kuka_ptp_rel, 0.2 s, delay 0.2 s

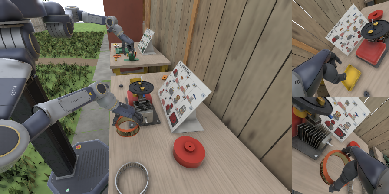R joints 78 60 -123 119 13 -61 66, 395 -205 127, 0 0 -100, 100 1 0, 96, tips 15 -21 119, 22 112 121, 4 112 123, -13 107 121, -28 103 103. L joints 83 101 -94 107 101 -46 -2, 461 309 324, 0 0 -100, -91 42 0, 21, tips 15 -22 124, 15 -72 125, 7 -44 74, -10 -40 66, -22 -39 60. Torso joints 633. Base. Camera 380 -688 606, 18 81 -56, 98 -21 1

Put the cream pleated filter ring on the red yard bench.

R: PTP_REL {A1 2.07, A2 -2.23, A3 -3.59, A4 -4.65, A5 -4.21, A6 4.53, A7 1.08}
R: SET_ring({ring_x 0.6, ring_y -2.7, ring_z 1.0})
L: PTP_REL {A1 -0.03, A2 -0.14, A3 -0.24, A4 0.03, A5 -0.23, A6 0.20, A7 0.05}
L: GRIP(21.0)
SET_torso({t1 1.6})
